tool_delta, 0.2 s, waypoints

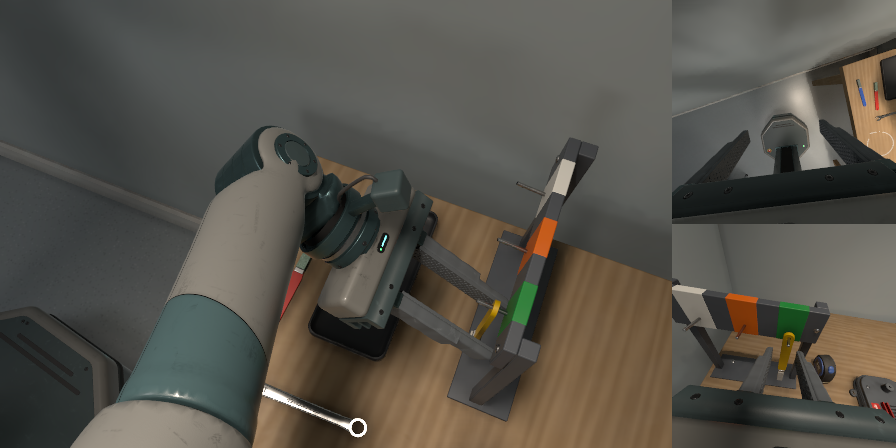R 128 583 161, 76 58 -31, -38 0 -92, 42. L -465 321 534, 0 100 0, 84 0 -54, 128. Camera 732, -3 91 42, 100 3 0

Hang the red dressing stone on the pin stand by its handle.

R499500498500500500500 L500500500500500500500
